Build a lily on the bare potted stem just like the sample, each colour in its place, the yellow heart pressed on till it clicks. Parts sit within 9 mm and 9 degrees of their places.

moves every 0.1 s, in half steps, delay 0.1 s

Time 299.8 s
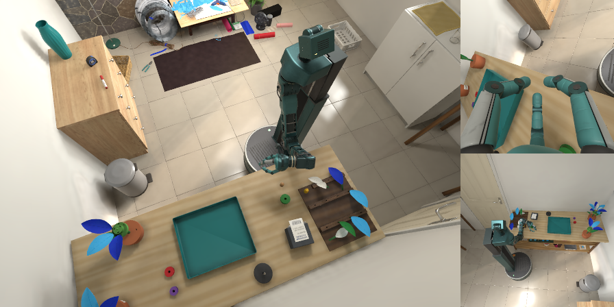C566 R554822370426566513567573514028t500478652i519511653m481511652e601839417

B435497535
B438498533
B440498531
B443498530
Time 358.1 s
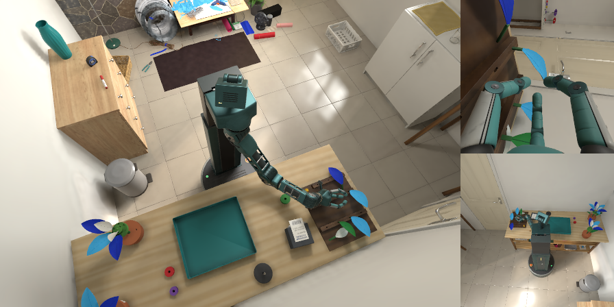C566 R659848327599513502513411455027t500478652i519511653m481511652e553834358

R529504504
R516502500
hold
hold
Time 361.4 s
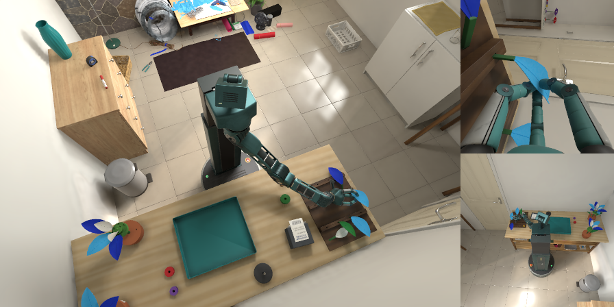C566 R674846328599513502513411455002t500492651i511506653m493504652e564821355

R502464498
R500472498
R500486500
hold
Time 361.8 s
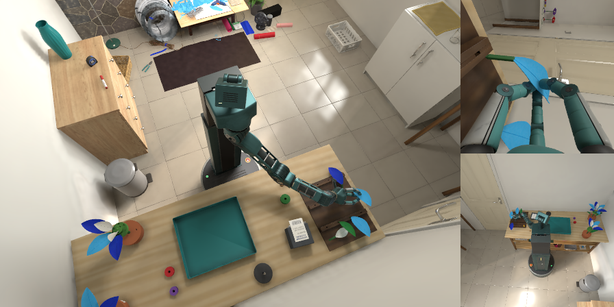C566 R674840327599513502513411455002t500492651i511506653m493504652e565820355

hold
hold
R473494481506502499500
R447486462514504496500
R426480445516506496500
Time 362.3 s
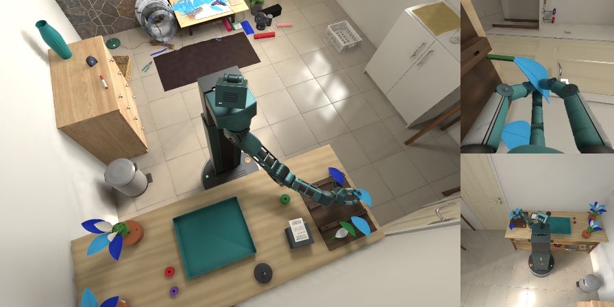C566 R671839325599513501512413453002t500492651i511506653m493504652e561823353

R417476436512508497500
R414476424504512499500
R417476416496516502500i485492491m509494494
R418474410490520503500
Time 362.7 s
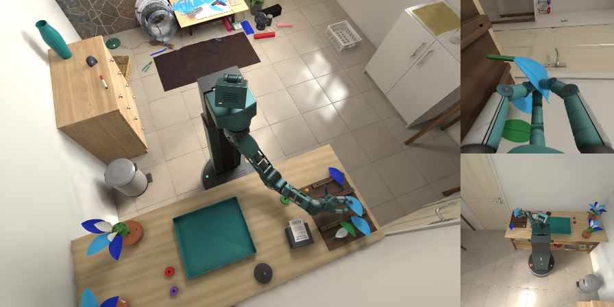C566 R653834310599512494507416447002t500492651i511506653m493504652e551828348

R416474410488524503500
R412474412487524506500
R411474415487526508500t500505497i485492491m509493494
R409474419487528508500i485492491m509493494
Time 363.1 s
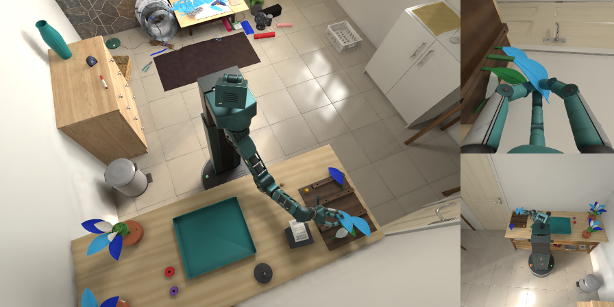C566 R635829290596514477502411454002t500492651i510506653m493504652e542831344

R407474421487528506500i485492491m509493494
R404472425489528505500t500507497i486492493m511494494
R400472430489530507500
R397472434489530507500
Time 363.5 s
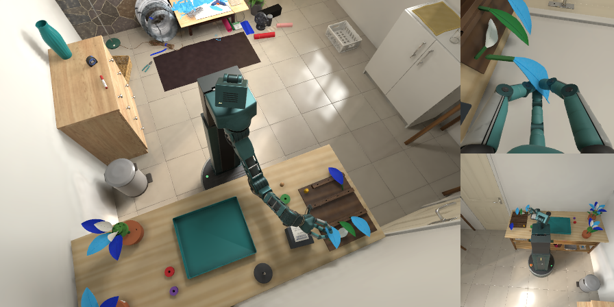C566 R614823273588516456498407462002t500492651i510506653m493504652e534832341

R395472439489530507500
R394472445489530507500
R395474451491532505500
R391472453491532505500
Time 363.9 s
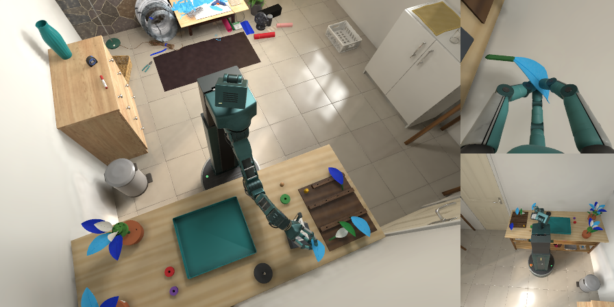C566 R591817259575516436495405471002t500492652i511506654m493504652e527833338

R388472458491534505500
R384472462493534505500
R383476466495534505500
R381476471494536503500
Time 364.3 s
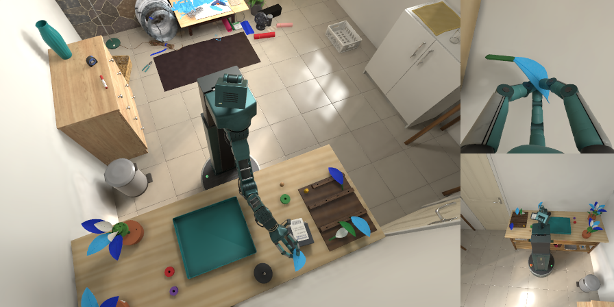C566 R566811250557514419493403478002t500492652i511506654m493504652e519834337

R382476475494536503500
R381478481496536502500
R379480483496536501500
R378482489498536500500
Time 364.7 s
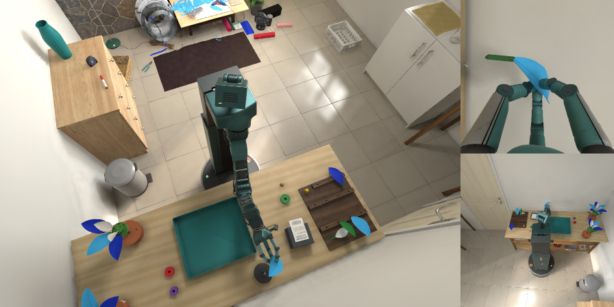C566 R539806245533512406489402484002t500492652i511506654m493504652e512834336

R376482495498536500500
R377482499498536500500
R377486501498538498500
R378486507498538498500
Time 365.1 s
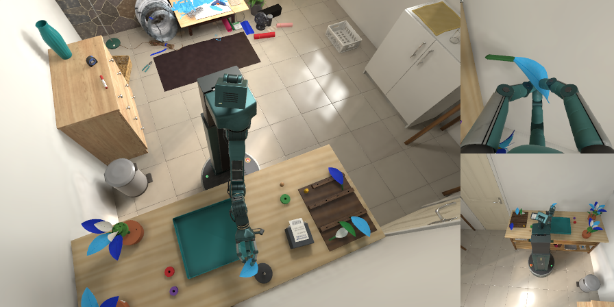C566 R511802243507511401485402488002t500492652i511506654m493504652e504834335

R378486511498538498500
R379488515498538498500
R377490520499538496500
R378492525499538496500
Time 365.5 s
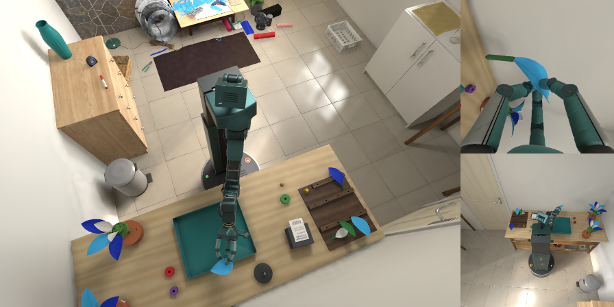C566 R484800246480509403481402494002t500492652i511506654m493504652e496833335

R379492529499538496500
R381494533499538494500
R381498535499538494500
R384500541499536494500
